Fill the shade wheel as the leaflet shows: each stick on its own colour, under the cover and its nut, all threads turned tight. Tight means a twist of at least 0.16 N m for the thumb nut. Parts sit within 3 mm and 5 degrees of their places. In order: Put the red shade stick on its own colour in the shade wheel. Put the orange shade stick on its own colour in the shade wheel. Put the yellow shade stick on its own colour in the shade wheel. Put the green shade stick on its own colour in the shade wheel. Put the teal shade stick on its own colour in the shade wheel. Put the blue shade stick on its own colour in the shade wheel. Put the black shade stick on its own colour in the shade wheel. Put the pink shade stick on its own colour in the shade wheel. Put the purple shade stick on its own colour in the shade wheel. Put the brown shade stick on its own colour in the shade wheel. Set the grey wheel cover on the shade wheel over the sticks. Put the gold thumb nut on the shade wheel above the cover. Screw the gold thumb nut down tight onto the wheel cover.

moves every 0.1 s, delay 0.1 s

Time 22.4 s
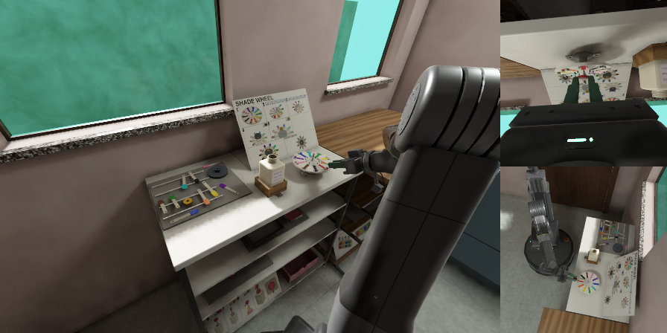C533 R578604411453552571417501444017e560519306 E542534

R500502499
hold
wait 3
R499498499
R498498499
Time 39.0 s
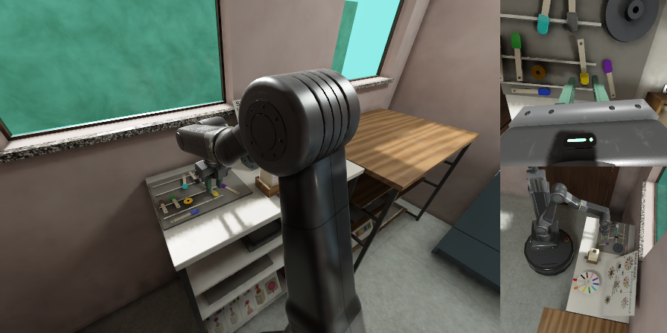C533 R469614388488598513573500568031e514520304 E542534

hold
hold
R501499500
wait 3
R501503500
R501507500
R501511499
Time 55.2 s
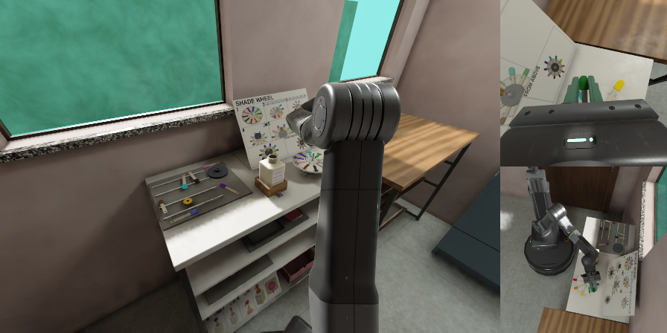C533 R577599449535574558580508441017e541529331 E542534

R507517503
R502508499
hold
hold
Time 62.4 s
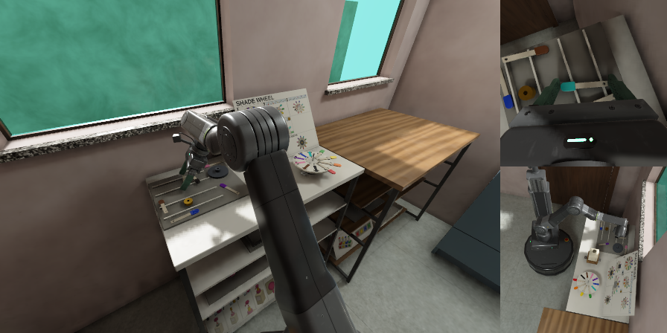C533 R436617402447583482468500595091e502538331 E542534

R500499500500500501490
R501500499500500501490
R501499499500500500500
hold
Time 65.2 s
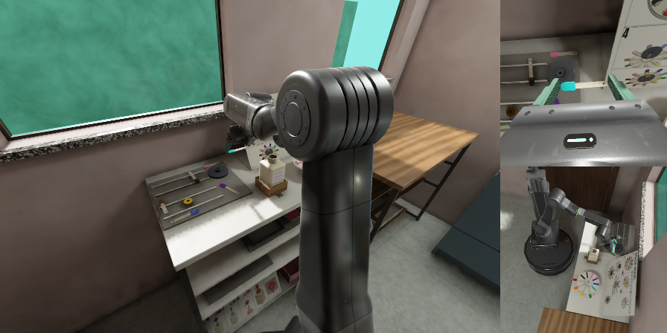C533 R496592427476583550590500544090e526519310 E542534

R571495522501541499500
R570497521500541499500
R568499520500542499500
R566500518500542499500
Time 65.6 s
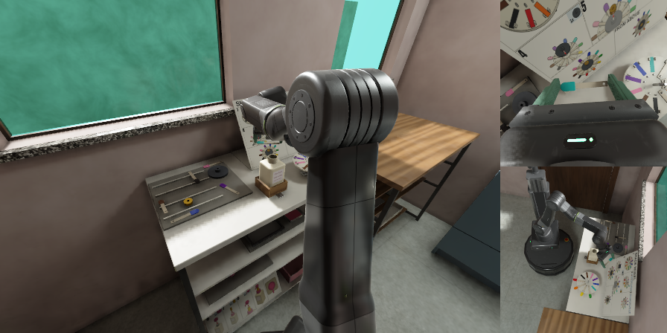C533 R526590437510583555599500483090e528522317 E542534

R561502515500542499500
R556503513500542498500
R550506510499542498500
R544509508499542499500
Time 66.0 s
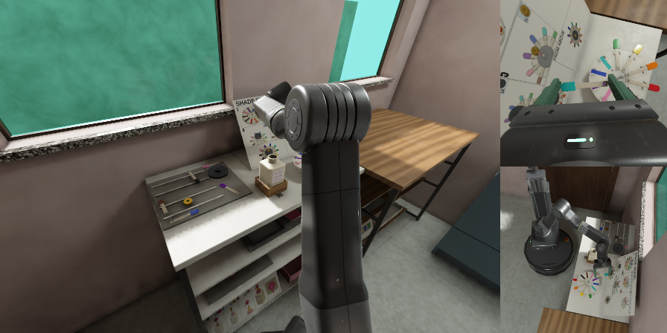C533 R552591443541583538570499428090e530531333 E542534

R536513505500541499500
R530517503500539499500
R522520501499533499500
R515522499499526500500
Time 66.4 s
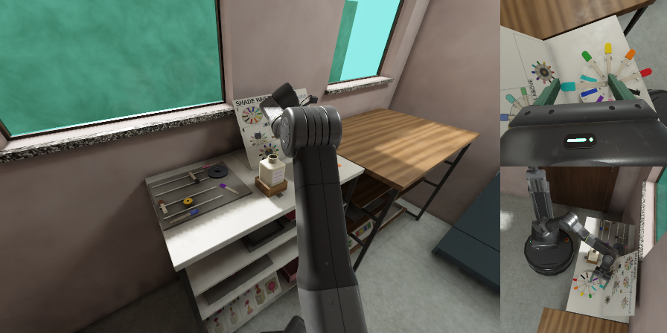C533 R566597446555583508517498401090e531548351 E542534

R507519498500516500500
R503515499500508500500
R501507499
R500502499
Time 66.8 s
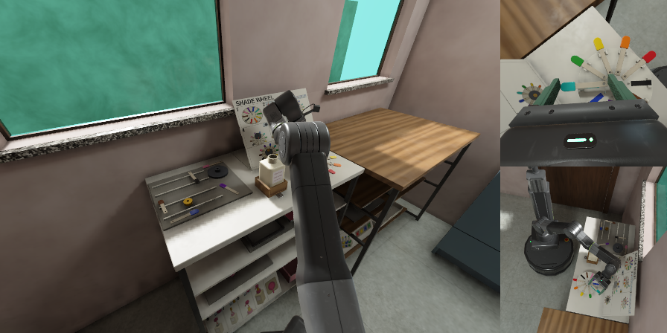C533 R569605446556583495496497400090e532554357 E542534

hold
hold
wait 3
R500498498
hold
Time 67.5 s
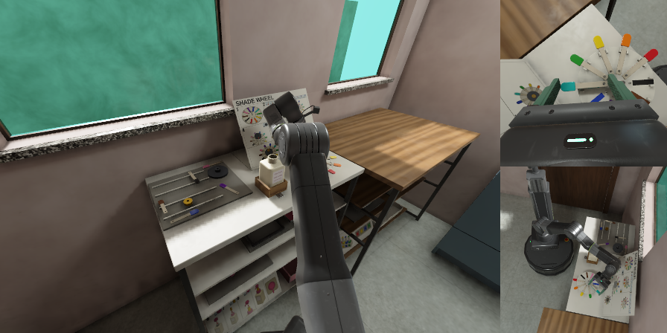C533 R569606446556583496496497400090e532554357 E542534

hold
hold
R500502499
R499505499
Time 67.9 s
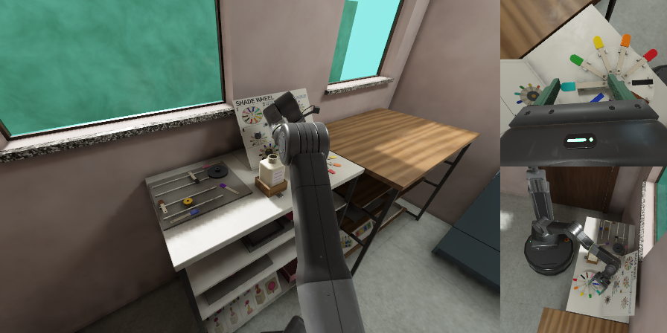C533 R569606445556583496496497400090e532554357 E542534

R500506499
R500505499
R500504498
R500503498501500500510
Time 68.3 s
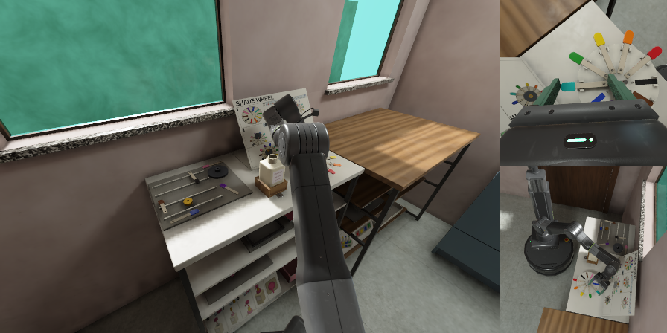C533 R569609445556583495496497400090e532554357 E542534

R500501499501500500505
hold
hold
hold
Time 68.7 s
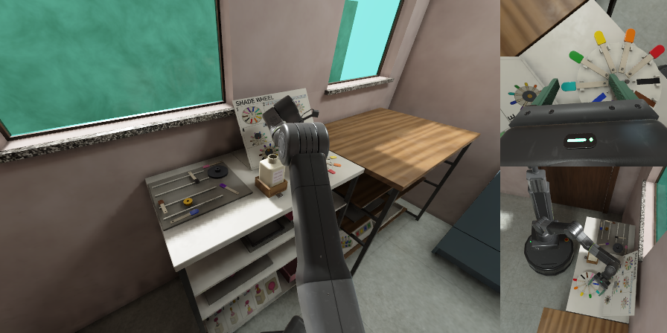C533 R569609446556583496496498400095e532554357 E542534

hold
R500493499
R500484498
R496471496499498501500
R490461492497495502506
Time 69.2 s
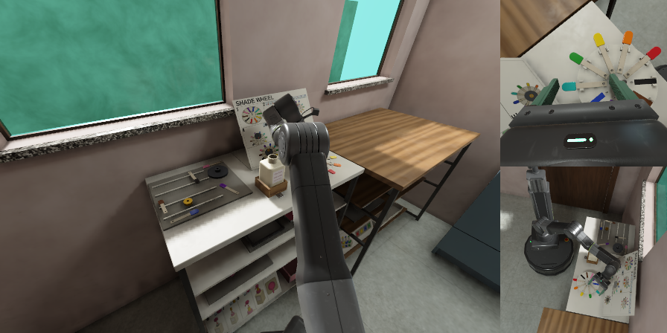C533 R569605445555583496496498400095e531553356 E542534

R478455484493489504500
R467453476490483506500
R458458469488479507500
R453467465487477508500
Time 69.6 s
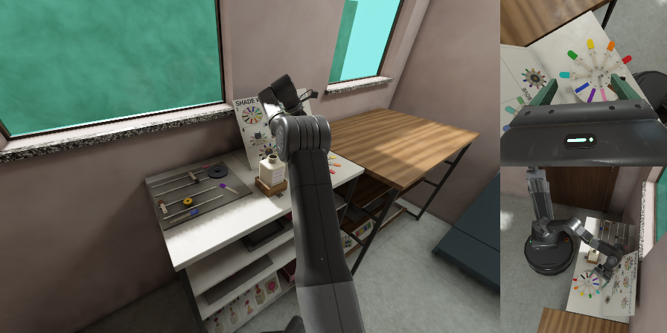C533 R558586438550586497517487402101e527543347 E542534

R448477463487475508500
R446484461488474509500
R444492460488474509500
R444498460489474509500
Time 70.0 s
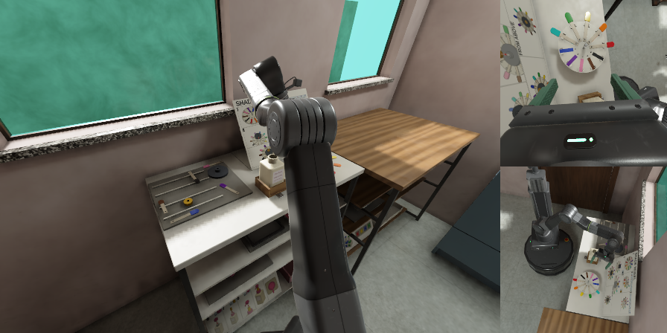C533 R535577422541591498554474420101e521531330 E542534

R444504460490474509500
R444508459491475509500
R444511460492475508500
R445514461493474508500
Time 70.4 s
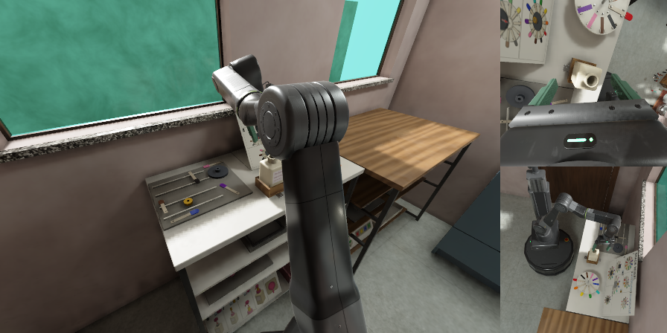C533 R511579404530595498583473451101e518523315 E542534

R445516461493473509500
R446518461494473509500
R446521462495474508500
R447524463495473508500
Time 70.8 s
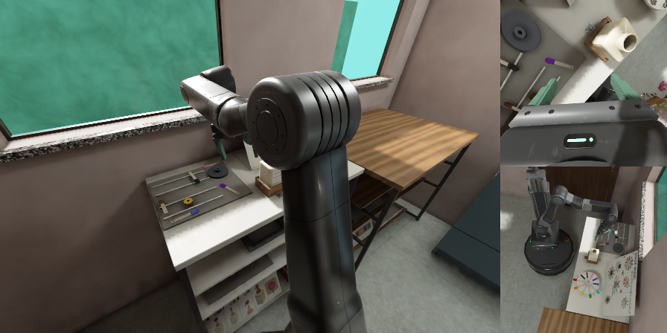C533 R487586388519598499598481491101e515519304 E542534

R448527464496473508500
R449529464497473508500
R451532466498473508500
R455534469499475508500
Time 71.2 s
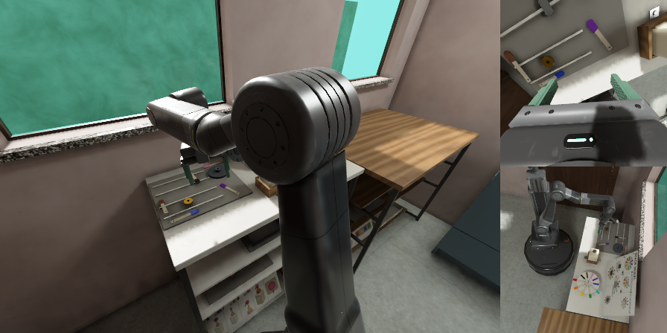C533 R465598372509600500594491532101e511519299 E542534

R464533475499480507500
R474529482499485505500
R486522490500491503500
R494515495
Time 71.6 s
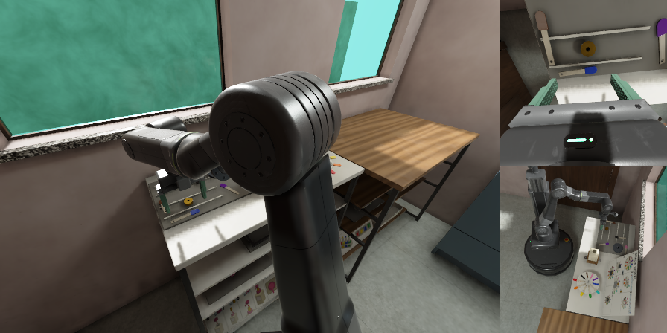C533 R450612362501600500582499557101e507520297 E542534

R499508498500499501500
hold
hold
hold
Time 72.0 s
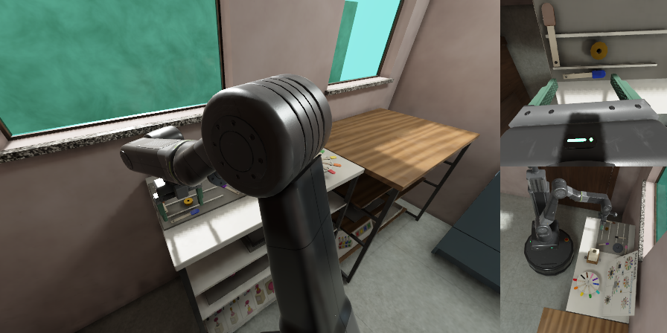C533 R450615362500600500581500559101e506520298 E542534

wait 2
R501500501
hold
R501500501
hold
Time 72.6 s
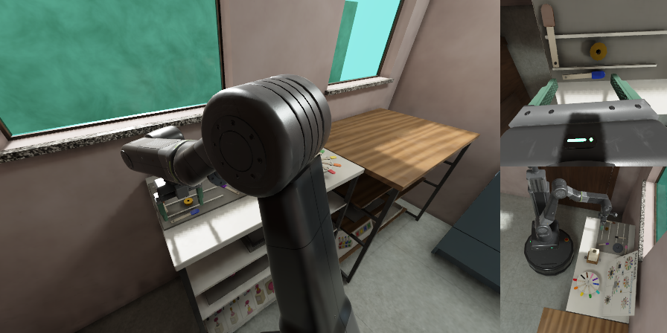C533 R450615362500600500581500559101e506520298 E542534

hold
R501503500
R501507500
R501510500
R502511499
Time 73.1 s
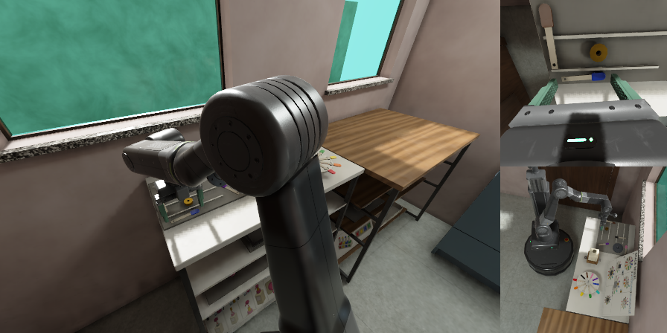C533 R450618362500600500581500559101e505521299 E542534

R502510499500501500500
R501506500
hold
hold
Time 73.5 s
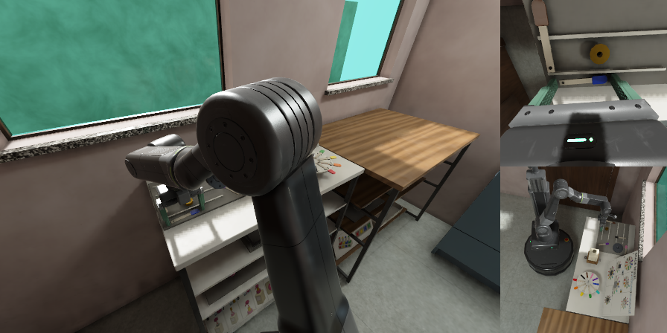C533 R450621362500600500581500558101e504521299 E542534

R501500499500500500460
R501500499500500500460
R500499500500500501460
R501499500500500500460
R501500500500500500490
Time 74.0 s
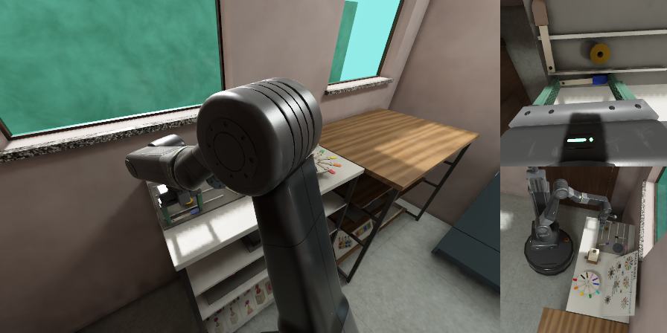C533 R450621362500600500581500558091e504521299 E542534

R501500500500500500490
R501499500500500500490
hold
hold
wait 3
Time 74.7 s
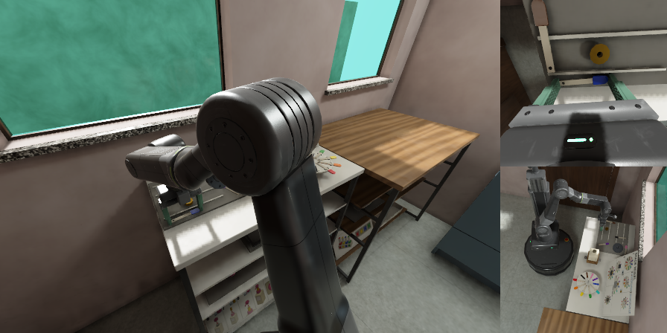C533 R450621362500600500581500558091e504521299 E542534

R501493500
R502485501500499500500
R509472505500496500500
R517462512500493500500
R529457521500487501500
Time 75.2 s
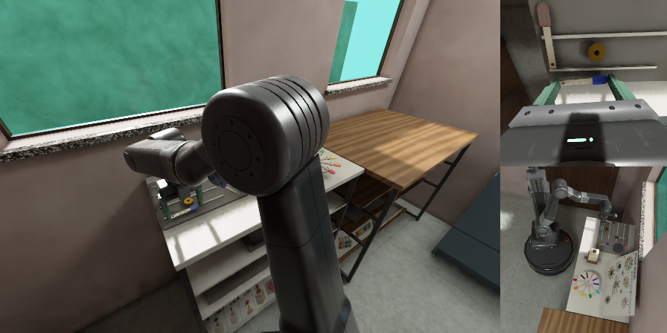C533 R452612364500600500579500561091e509519298 E542534

R540458529500482500500
R547460535500480500500
R550464537500480499500
R552468538500480499500
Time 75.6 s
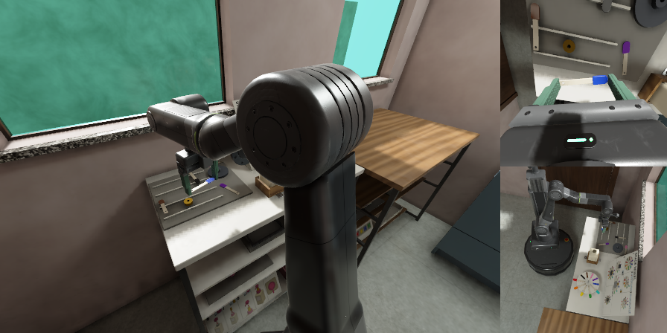C533 R469594377499600500560501580091e517517300 E542534

R553471539501480499500
R554474540501479500500
R555476540500479500500
R556480541500480499500
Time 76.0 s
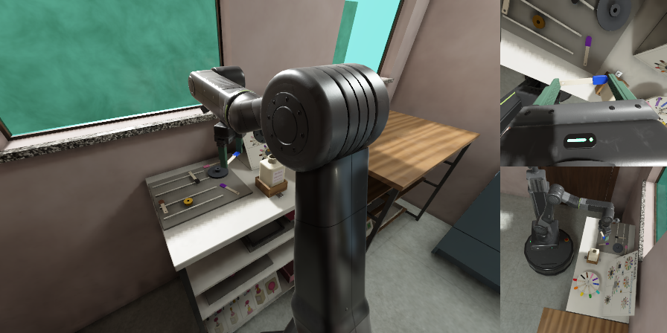C533 R492582394499600500532500595091e522519308 E542534

R556484542501479499500
R557489542501478499500
R557494542501478499500
R557503542500479500500
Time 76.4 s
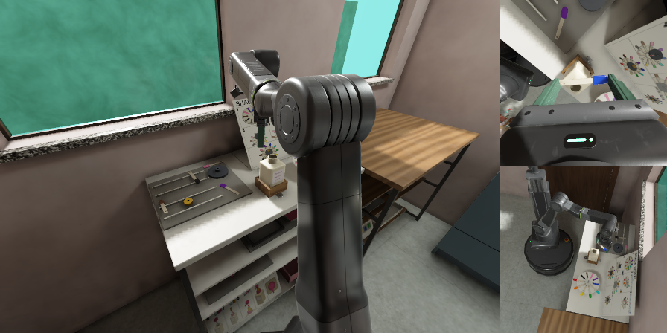C533 R517575413500600500501500600091e527525323 E542534

R556511542500478500500
R554522540501478500500
R550531537501479499500
R545539533501481499500
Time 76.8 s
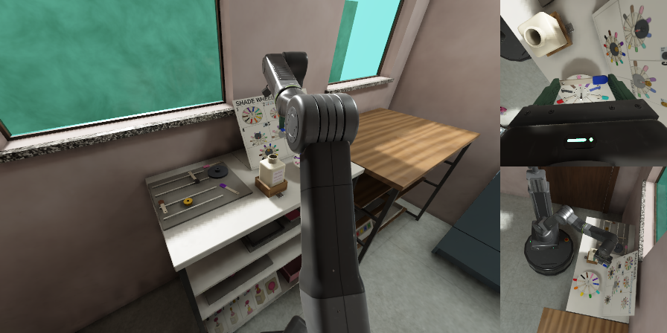C533 R540582431499600500468500595091e534537341 E542534

R539544528501483500500
R529543520501487500500
R518538513501492500500
R508527506501496499500
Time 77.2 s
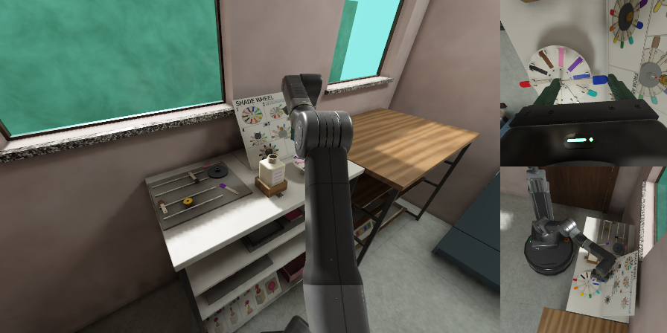C533 R556601442500600500448500585091e540547351 E542534

R503516502501498499500
R500507500500499500500
R500502499
hold
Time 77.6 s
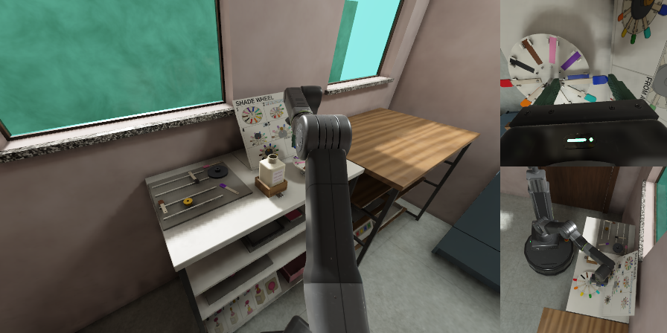C533 R557607443500600500445500584091e540548352 E542534

hold
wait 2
R499498498
hold
hold
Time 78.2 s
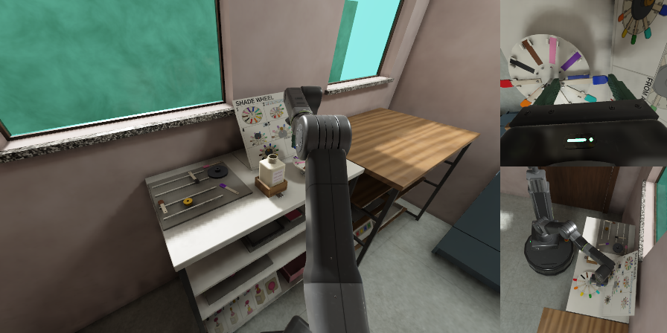C533 R557607443500600500445500584091e540548352 E542534

R500499498
hold
hold
R500500499
R500502499
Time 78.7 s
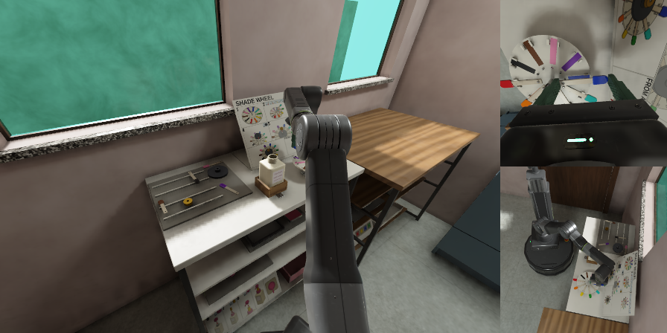C533 R557607443500600500445500584091e540547352 E542534

R500503499
R500503499
R500504499
R500504499501500500510
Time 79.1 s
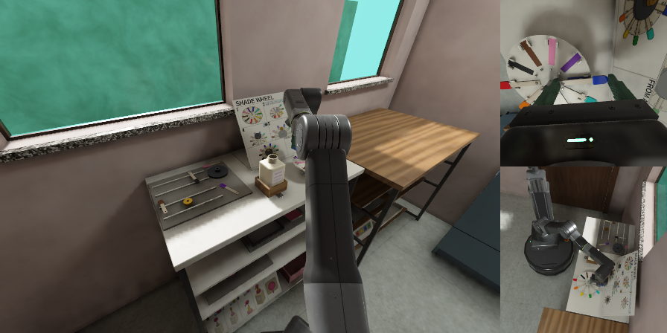C533 R557609443500600500445500584091e540548352 E542534

R500502499501500500505
R500501498500500500500
hold
hold
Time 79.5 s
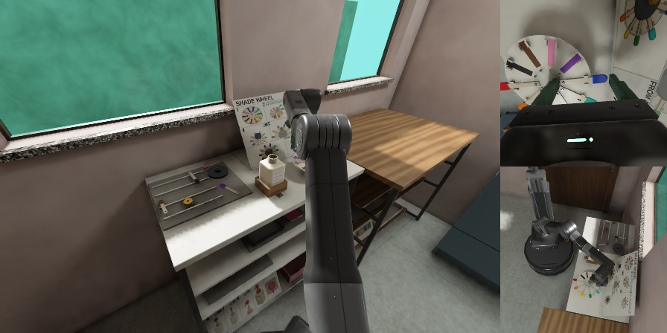C533 R557610443500600500445500584096e540547352 E542534

R500500499
hold
hold
hold
R500494499
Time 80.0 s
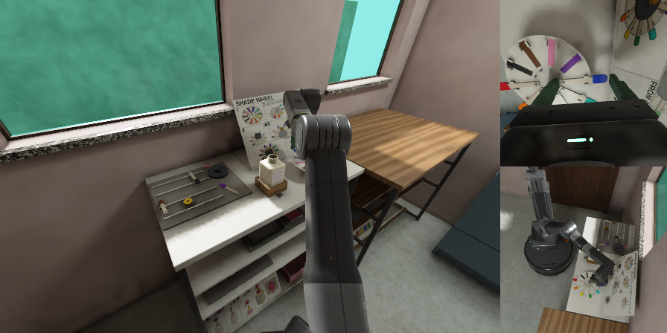C533 R557610443500600500445500584096e540547352 E542534

R499485499
R496471497501500500500
R490459496502500499506
R477451492503499497500
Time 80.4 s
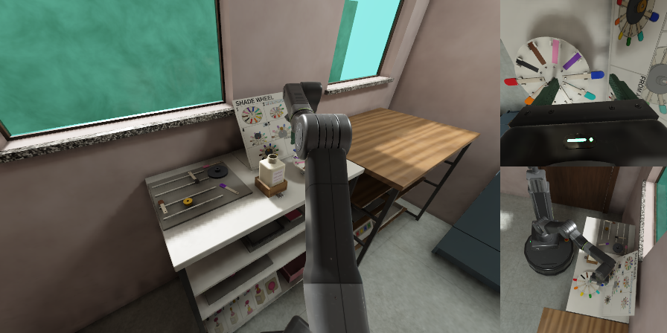C533 R555599442501600501445499584096e539546350 E542534

R464449489503499495500
R453456486504499493500
R446467484506499492500
R440480481506499492500
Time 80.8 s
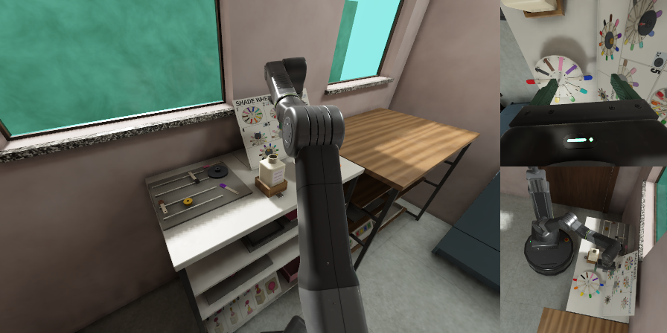C533 R532579436512599509444499583102e528538341 E542534

R437491481506499492500
R436503481505499493500
R437509481505499493500
R438514481505499493500
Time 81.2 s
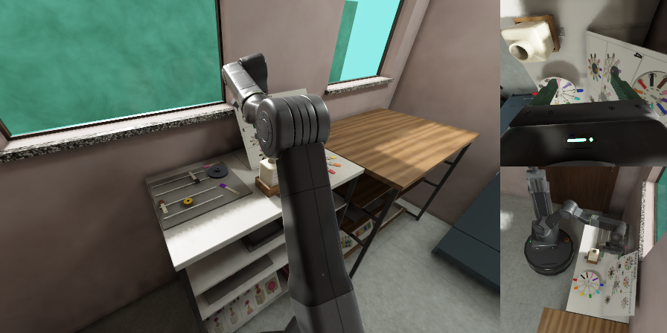C533 R508580429522596516443499582102e515532330 E542534

R438517481505499493500
R439521482505499493500
R440523482505499492500
R441525482505499492500
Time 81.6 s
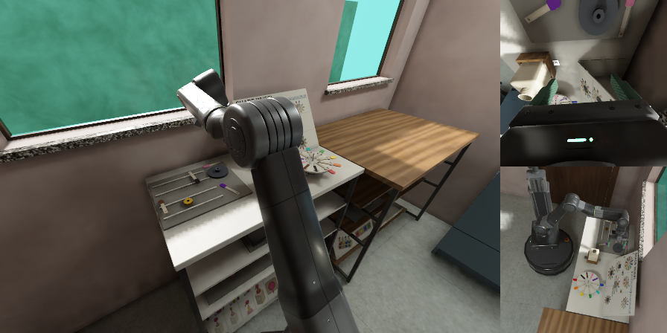C533 R478590420534591525441500581102e502533325 E542534

R442526483505498493500
R444528484505498493500
R447529484505499493500
R457529487504500494500
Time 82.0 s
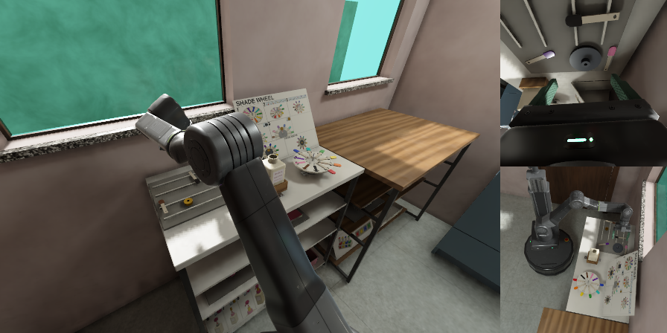C533 R456601414542585532440500580102e487541323 E542534

R469526490503499496500
R483520494502499498500
R493513497
R499507500
